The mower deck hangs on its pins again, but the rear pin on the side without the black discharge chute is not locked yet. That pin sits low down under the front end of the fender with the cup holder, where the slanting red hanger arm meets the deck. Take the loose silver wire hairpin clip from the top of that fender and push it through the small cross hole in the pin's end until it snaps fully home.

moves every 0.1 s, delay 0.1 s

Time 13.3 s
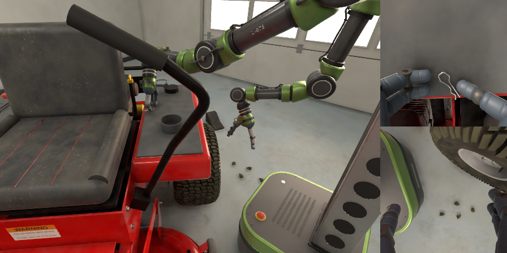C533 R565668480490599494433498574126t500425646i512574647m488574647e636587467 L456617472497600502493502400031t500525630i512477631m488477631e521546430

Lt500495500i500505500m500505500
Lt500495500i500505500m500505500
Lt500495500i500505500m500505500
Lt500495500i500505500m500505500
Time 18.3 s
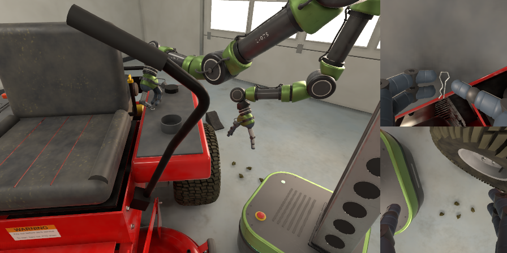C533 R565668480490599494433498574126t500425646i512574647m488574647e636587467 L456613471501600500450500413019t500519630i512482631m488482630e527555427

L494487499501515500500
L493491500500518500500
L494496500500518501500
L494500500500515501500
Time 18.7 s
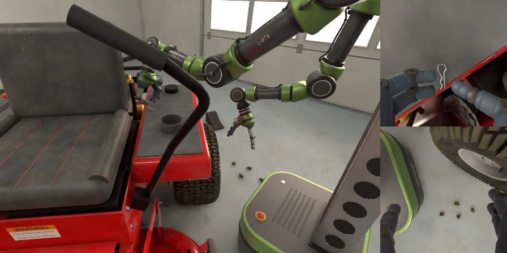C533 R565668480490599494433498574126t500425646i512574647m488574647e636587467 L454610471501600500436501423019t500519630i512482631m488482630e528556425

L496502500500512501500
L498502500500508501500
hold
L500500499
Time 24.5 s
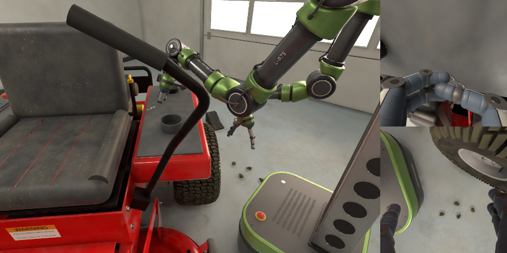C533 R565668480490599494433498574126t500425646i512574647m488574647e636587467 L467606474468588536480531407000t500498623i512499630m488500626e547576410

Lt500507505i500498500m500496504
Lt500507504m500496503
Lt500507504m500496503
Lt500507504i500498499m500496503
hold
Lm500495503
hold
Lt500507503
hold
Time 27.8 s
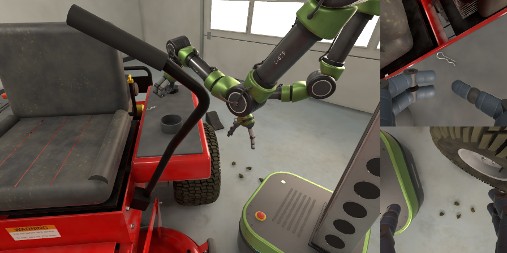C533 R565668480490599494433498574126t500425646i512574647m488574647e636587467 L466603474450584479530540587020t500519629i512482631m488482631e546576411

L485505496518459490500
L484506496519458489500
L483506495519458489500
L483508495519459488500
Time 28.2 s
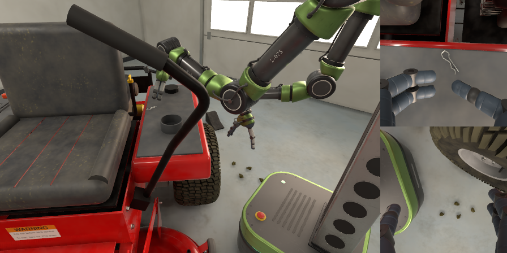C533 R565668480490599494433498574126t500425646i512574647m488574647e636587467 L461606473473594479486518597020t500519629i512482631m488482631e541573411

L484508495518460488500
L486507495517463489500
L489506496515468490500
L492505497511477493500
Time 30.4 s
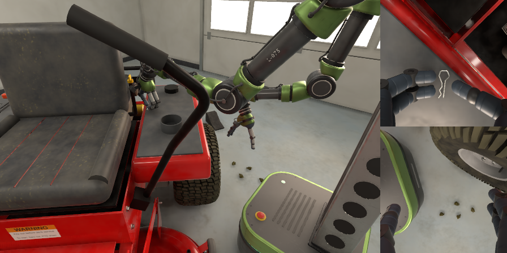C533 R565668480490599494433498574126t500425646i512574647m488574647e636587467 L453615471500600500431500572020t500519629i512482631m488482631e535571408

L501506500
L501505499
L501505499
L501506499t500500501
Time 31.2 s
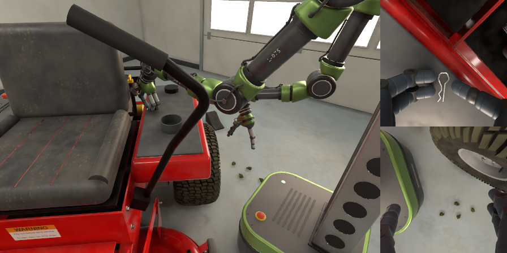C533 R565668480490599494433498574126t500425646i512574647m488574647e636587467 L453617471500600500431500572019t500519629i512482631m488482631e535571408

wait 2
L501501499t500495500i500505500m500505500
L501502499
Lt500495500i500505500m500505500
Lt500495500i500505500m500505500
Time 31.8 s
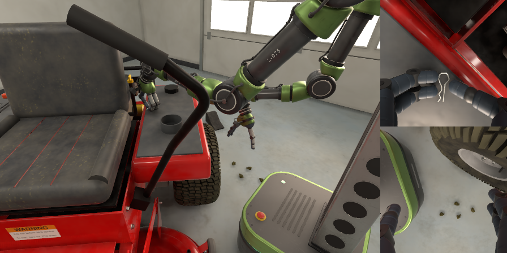C533 R565668480490599494433498574126t500425646i512574647m488574647e636587467 L453617471500600500431500572012t500515629i512486631m488486631e535571408

Lt500496501i500505500m500505500
Lt500496501i500505500m500505500
Lt500496500i500500499m500500499
Lt500495500i500500499
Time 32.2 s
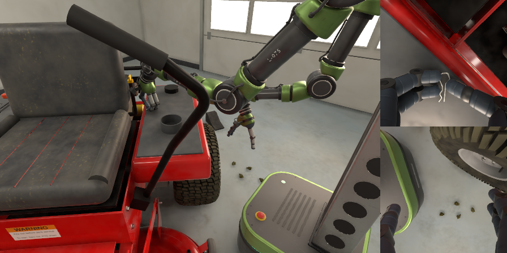C533 R565668480490599494433498574126t500425646i512574647m488574647e636587467 L453617471500600500431500572006t500512630i512488632m488489632e535571408

Lt500495500
Lt500499499i500504498m500505498
Lt500498498i500506498m500507498
L502502499
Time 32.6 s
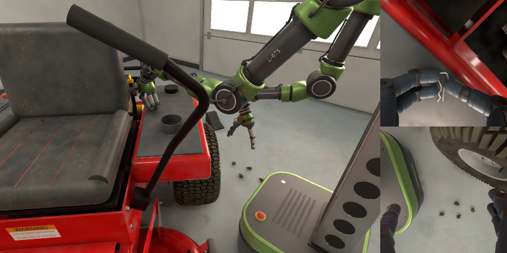C533 R565668480490599494433498574126t500425646i512574647m488574647e636587467 L453617471500600500431500572005t500509630i512487631m488487632e535571408

L502498500
L502494500m500505498
L504490500
L507487500500501501500
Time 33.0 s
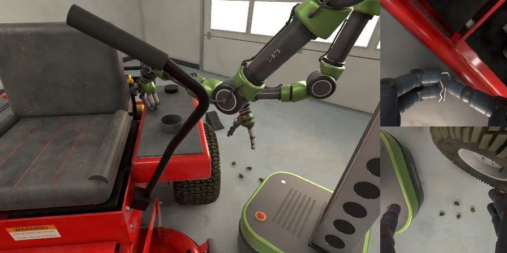C533 R565668480490599494433498574126t500425646i512574647m488574647e636587467 L453616471500600500431500572005t500511630i512489631m488489632e535571408

L514487501501505502500
L521488501502510504500
L527490501504516506500
L529491501505519507500
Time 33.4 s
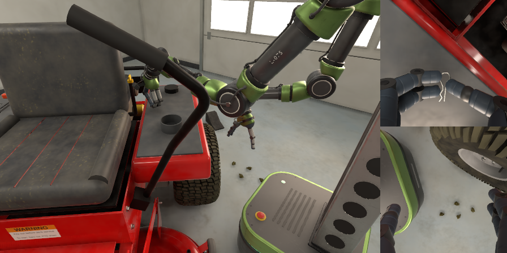C533 R565668480490599494433498574126t500425646i512574647m488574647e636587467 L458612471497600501436497577005t500511630i512489631m488489632e538573407

L526493501505518507500
L520495500504515506500
L512498500502510504500
hold
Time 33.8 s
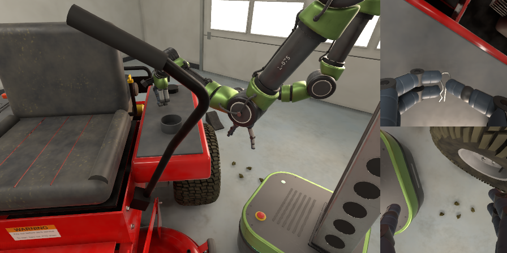C533 R565668480490599494433498574126t500425646i512574647m488574647e636587467 L466610472490599508453488588005t500511630i512489631m488489632e546579402

hold
hold
L504497499501500501500t500493495i500505497m500505497
L507496497501501503500t500485489i500510494m500511493
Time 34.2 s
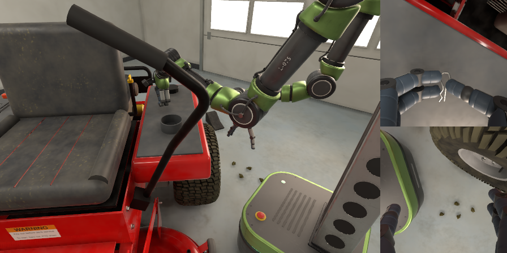C533 R565668480490599494433498574126t500425646i512574647m488574647e636587467 L467610472489599508456488589005t500511630i512489631m488489632e547579401

L510496496501502505500t500478481i500517489m500518488
L512496496500503507500t500476478i500520487m500521486
L514496496500503508500
L515494495500503508500
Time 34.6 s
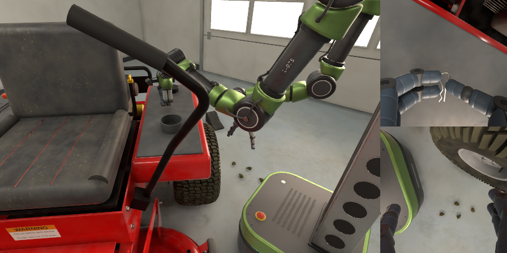C533 R565668480490599494433498574126t500425646i512574647m488574647e636587467 L470609471483598509459484590005t500511630i512489631m488489632e551581399

L516494494500504508500
L516494494500504508500
L515495495500503507500
L512496495501502506500
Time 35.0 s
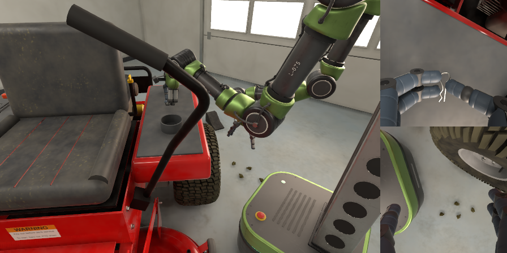C533 R565668480490599494433498574126t500425646i512574647m488574647e636587467 L475607469474596510465481592005t500511630i512489631m488489632e557584395

hold
hold
L502499500
L501499500
hold
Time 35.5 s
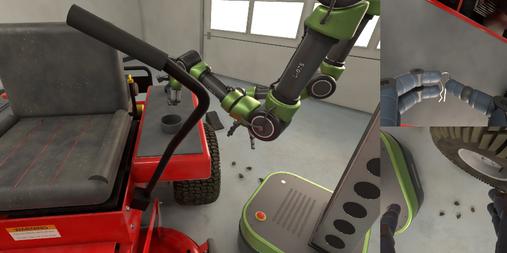C533 R565668480490599494433498574126t500425646i512574647m488574647e636587467 L477607468470595511467479592005t500511630i512489631m488489632e561585392

L502499499500501501500
L512497496500502505500
L524494491500504510500
L540492484501506515500
L551491477501507519500
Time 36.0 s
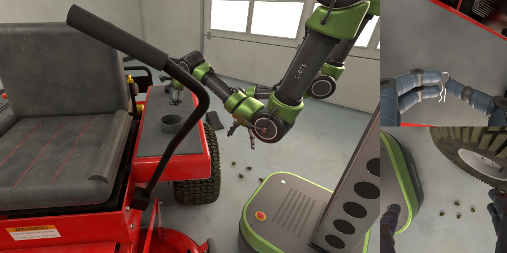C533 R565668480490599494433498574126t500425646i512574647m488574647e636587467 L480606467466593512470477593005t500511630i512489631m488489632e565586389

L557494471501508520500
L557498468500509520500
L555503465499510519500
L553509463499511519500
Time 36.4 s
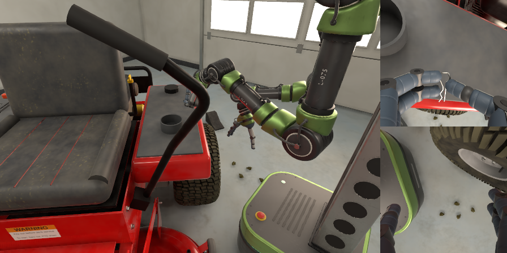C533 R565668480490599494433498574126t500425646i512574647m488574647e636587467 L496603460449585516482472594005t500511630i512489631m488489632e584588371

L550515461498511519500
L546522461498511518500
L539525464498510516500
L532527468498509513500
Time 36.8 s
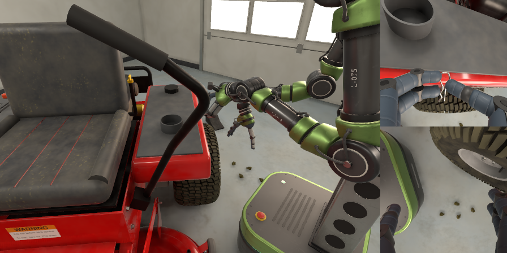C533 R565668480490599494433498574126t500425646i512574647m488574647e636587467 L515608446432570523503472596005t500511630i512489631m488489632e600580345

L524523475499507510500
L517519481499505507500
L510511489
L504505495500501502500
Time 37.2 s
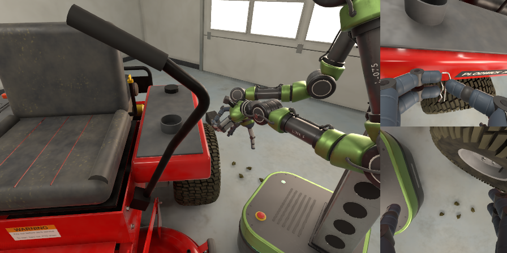C533 R565668480490599494433498574126t500425646i512574647m488574647e636587467 L524616437426561528516475596005t500511630i512489631m488489632e605572330

hold
hold
L501500500
hold
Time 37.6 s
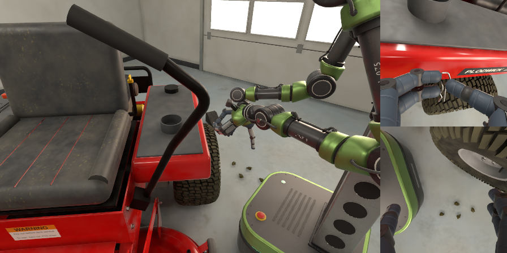C533 R565668480490599494433498574126t500425646i512574647m488574647e636587467 L525617436425559529517475595005t500511630i512489631m488489632e606571329

hold
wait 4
L500500501
hold
hold
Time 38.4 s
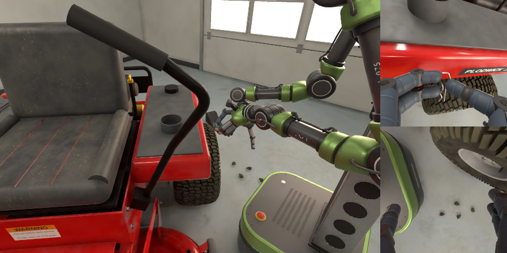C533 R565668480490599494433498574126t500425646i512574647m488574647e636587467 L525617436425559529517475595005t500511630i512489631m488489632e605571329

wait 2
R500502500 L500502500
R500507500e500507500 L500506500e500507500
R501513500e500514500 L501512499e500513500
R501518500e501521500 L501518499e500520499
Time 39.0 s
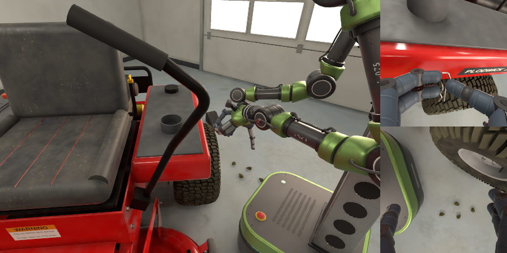C533 R565669480490599494433498574126t500425646i512574647m488574647e635587467 L525618436425559529517475595005t500511630i512489631m488489632e605571329

R501523500e500524500 L501523500e500524500
R500528500e499525500 L500529500e499526501
R500531500e498526501 L500531500e499527501
R500530500e499526500 L500530500e499527501
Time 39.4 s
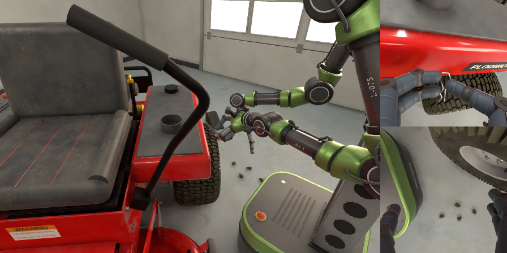C533 R565675480490599494433498574126t500425646i512574647m488574647e635595467 L525624436425559529517475595005t500511630i512489631m488489632e605579329

R500528500e500526500 L501527500e499527500
R500526500e500526500 L501525500e500526500
R500526500e500526500 L501525500e500526500
R500524500e501526500 L500524500e500526500
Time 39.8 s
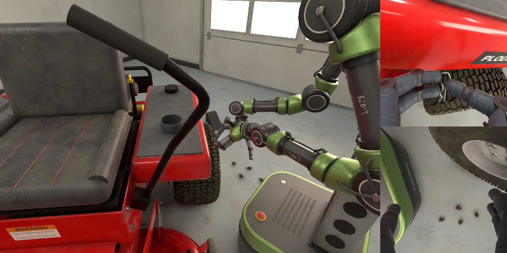C533 R565687480490599494433498574126t500425646i512574647m488574647e635604467 L525636436425559529517476595005t500511630i512489631m488489632e605588329

R500525500e501526500 L500525500e500526500
R501524500e501526500 L500524500e500526500
R501526500e500526500 L501526500e500526500
R501526500e500526500 L501526500e500526500
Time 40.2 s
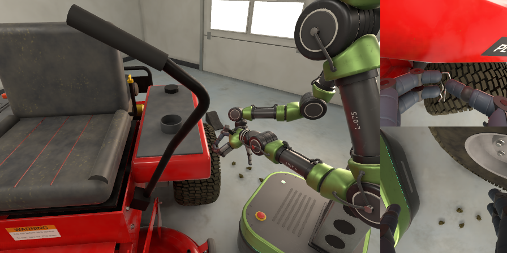C533 R565696480490599494433498574126t500425646i512574647m488574647e635613467 L525645436425559529517476595005t500511630i512489631m488489632e605597329

R500525500e500526500 L501525500e500526500
R500525500e500526500 L500525500e500526500
R500525500e500526500 L500525500e500526500
R500525500e500526500 L500526499e500526500
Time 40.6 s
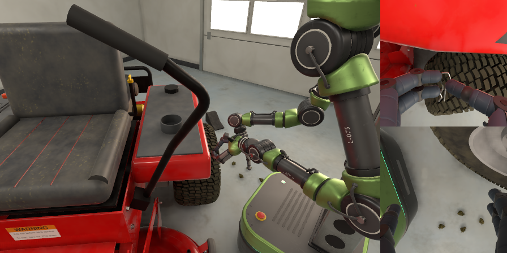C533 R565704480490599494433498574126t500425646i512574647m488574647e635622467 L525653436425559529517475595005t500511630i512489631m488489632e605606329

R500525500e500526500 L501525500e500526499
R500525500e500526500 L501525500e500526499
R500526499e500526500 L501525500e499526500
R500526499e500526500 L500525500e500526500
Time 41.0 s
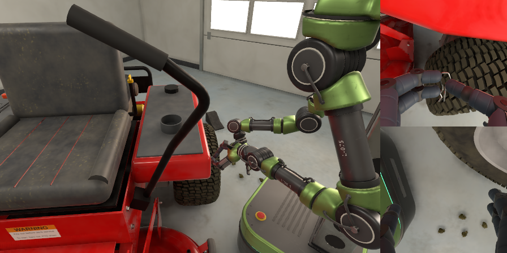C533 R565714480490599494433498574126t500425646i512574647m488574647e635631467 L525663436425559529517475595005t500511630i512489631m488489632e605615329

R501525500e500526500 L500525500e500526500
R501523500e501526500 L500523500e500526500
R501520500e502526499 L501520500e500525499
R500515500e502522499 L501515499e500521499
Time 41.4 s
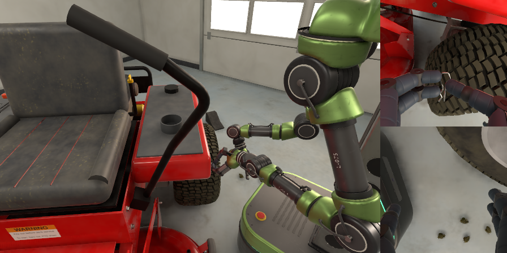C533 R565723480490599494433498574126t500425646i512574647m488574647e635640467 L525672436425559529517476595005t500511630i512489631m488489632e605624329

R500509500e501514500 L501509499e500513499
hold
L500501500t500476477
hold
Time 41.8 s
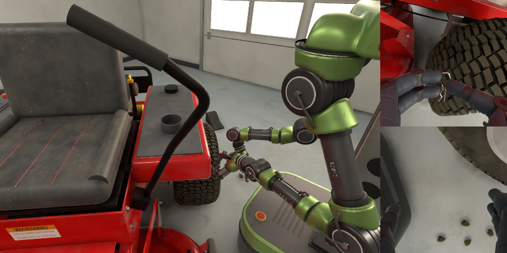C533 R565727480490599494433498574126t500425646i512574647m488574647e636646467 L525676436425559529517475595005t500511630i512489631m488489632e605630329

hold
hold
L491503497499498503500
L480507495499495507500t500478480i500522484m500523483
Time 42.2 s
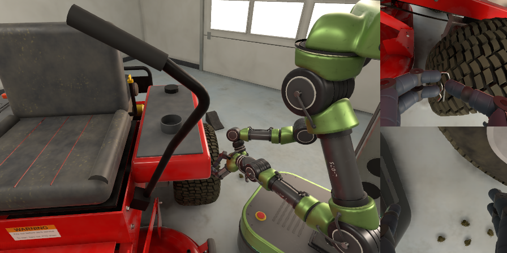C533 R565727480490599494433498574126t500425646i512574647m488574647e636646467 L525676436425559529517475595005t500510628i512488633m488488633e605630329

L465512491498492511500t500484490i500525480m500525479
L456515488497490515500t500497506i500510494m500510494
L451517485496489516500t500499510i500505501m500505501
L458515486496491514500t500503511i500501504m500501504
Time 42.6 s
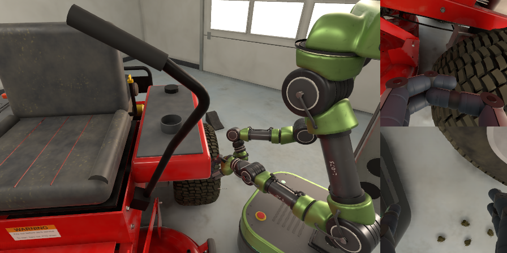C533 R565727480490599494433498574126t500425646i512574647m488574647e636646467 L515679433417551521512479597000t500490611i512506620m488506620e608633336

L474509490497494509500t500516517i500491508m500490508
L489504495
hold
Li500495501
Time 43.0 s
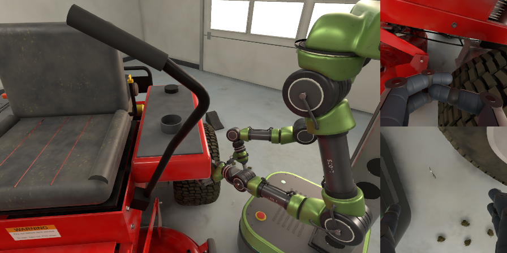C533 R565727480490599494433498574126t500425646i512574647m488574647e636646467 L504683429410541512506484599000t500492619i512501629m488501629e608636344

hold
hold
Li500496501
hold
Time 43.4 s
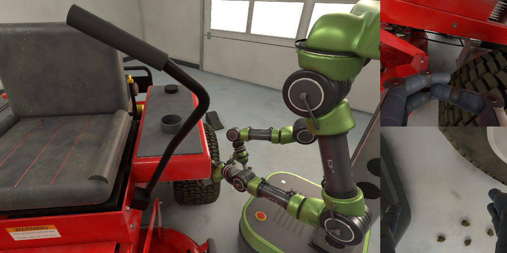C533 R565727480490599494433498574126t500425646i512574647m488574647e636646467 L504683429410541512506484599000t500493620i512500630m488500630e608636344

hold
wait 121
R499496512501503501500 L512502501502502497500
R498492525501507502500 L524505502505504493500t500514510i500494501m500494501
R497487542502512504500 L541508504508507488500t500520510i500488501m500488501
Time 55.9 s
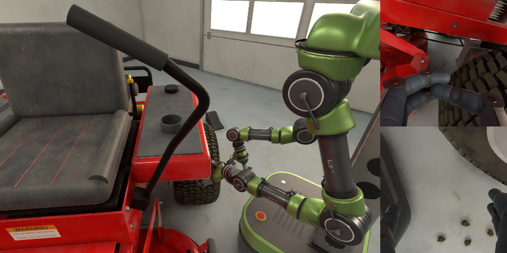C533 R565727481490599494434498575126t500425646i512574647m488574647e636646467 L505683429410541513506484598000t500493620i512500630m488500630e608636343

R498485553502515505500 L551510506511509485500t500521509i500484501m500484501
R501483561503517506500 L558511508514510481500t500522508i500485500m500485500
R505482563504517505500 L559510511516510479500
R510482563504517505500 L557510515517509477500e471489466
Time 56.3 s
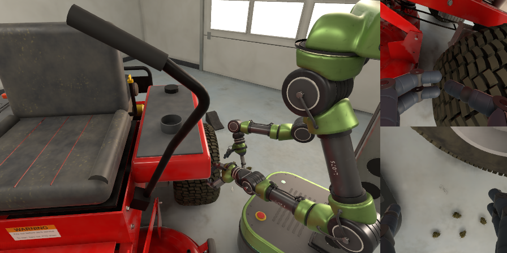C533 R564722497484599498447493584126t500425646i512574647m488574647e635646470 L521687432420553526512471595008t500512629i512487631m488487631e608631333

R514482562504517504500 L554511519518507477500e460494473
R517482561505517504500 L548515525518504476500t500501500
R520482559505517504500 L542520530517501474500
R524482558505516504500 L535526536515497474500
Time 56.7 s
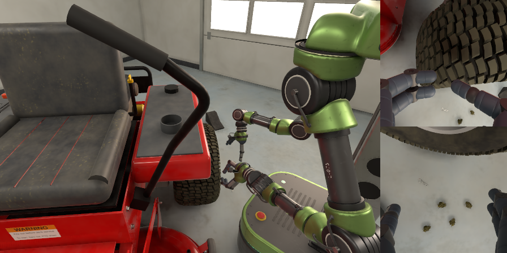C533 R568716519478597506466487593126t500425646i512574647m488574647e636645475 L540691438439565546509448585019t500518630i512482631m488482630e596629323

R528481557505516504500 L531530541512493474500
R531482555505516503500 L526535544509490476500
R534482553505516503500 L522538545505488477500
R537482551505515503500 L519539545502486479500
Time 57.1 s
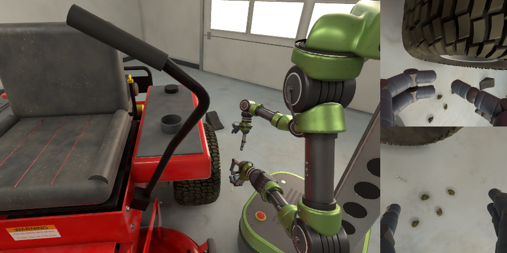C533 R576710540476596516485480597126t500425646i512574647m488574647e637645479 L551701452457572554486435575019t500519630i512482631m488482630e581635331

R539481548505515502500 L517540545500485480500
R538482543505514502500 L517540545497483481500
R535484537505512501500 L517541544495481482500
R529488528504510501500 L517539544492480482500
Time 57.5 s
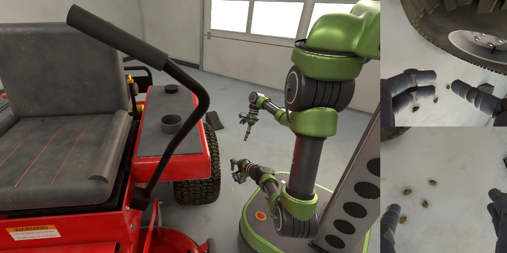C533 R589704557476594525503475597126t500425646i512574647m488574647e640644482 L557716468467580549458441569019t500519630i512482631m488482630e577644351

R522491520503507500500 L516538543490479482500
R513495510502504500500 L514533541487478482500
R506497504501502500500 L512529537486478482500
L510522533485478482500
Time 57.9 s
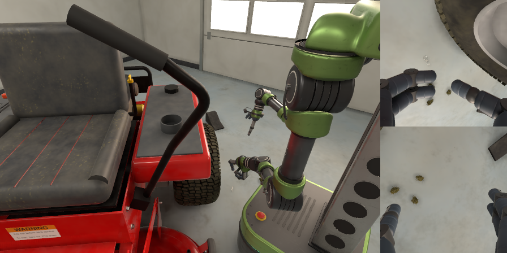C533 R598700566478593531513472595126t500425646i512574647m488574647e642644484 L563730483475591533431459560019t500519630i512482631m488482630e579647377

L507516529485479483500
L505509524486481484500
L502504518487483486500
L500501513490487489500
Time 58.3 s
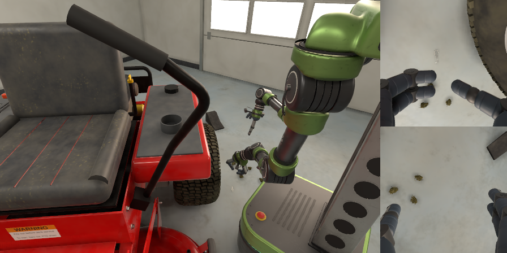C533 R598700566478593531514471595126t500425646i512574647m488574647e642644484 L566737493489599512412485544019t500519630i512482631m488482630e581643403

L499499509492490492500
hold
L500499502498497498500
hold
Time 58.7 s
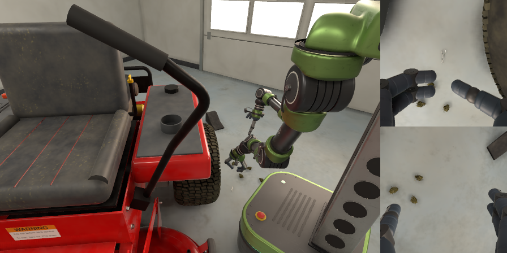C533 R598700566478593531514471595126t500425646i512574647m488574647e642644484 L566737497499600500406499533019t500519630i512482631m488482630e581639415

L500499500
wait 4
R499499500
hold
hold
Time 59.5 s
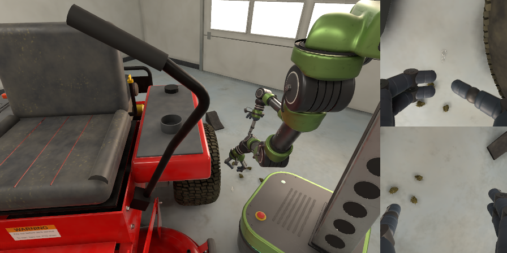C533 R598700566478593531514471595126t500425646i512574647m488574647e642644484 L566737497500600500405500532019t500519630i512482631m488482630e580639416

R500499499
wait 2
R500500499 L500501500
R500505499e500505501 L500505500e500505501
R500512500e500513501 L500512500e500512501
